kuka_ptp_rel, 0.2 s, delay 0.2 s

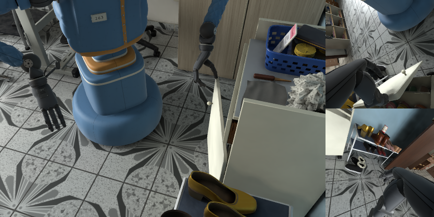R joints 97 87 -119 136 -162 50 -100, 445 -351 611, 0 0 -100, 100 0 0, 96, tips 17 -13 122, 29 106 123, 6 107 125, -18 107 121. L joints 59 73 -76 120 47 -37 -58, 513 319 565, 63 27 -73, 11 90 43, 49, tips 16 -14 123, 26 -79 125, 6 -80 124, -16 -79 121. Torso joints 132. Camera 1333 -307 1477, -61 29 -73, 45 89 -3

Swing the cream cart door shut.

R: PTP_REL {A1 -0.04, A2 -0.04, A3 -0.03, A4 -0.05, A5 -0.05, A6 -0.02, A7 0.05}
L: PTP_REL {A1 -5.80, A2 -6.72, A3 0.40, A4 -1.11, A5 -15.85, A6 -9.77, A7 9.22}
L: GRIP(49.2)
